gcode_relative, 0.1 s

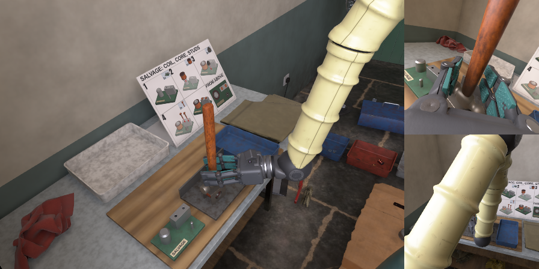R 627 97 134, 51 85 -16, 86 -51 1, 46. Camera 100 297 718, 74 -26 -62, -39 -92 -8

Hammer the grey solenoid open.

G91 G1 X-0.7 Y0.4 Z-1.0 A-0.8 B0.4 C6.8 S45.8
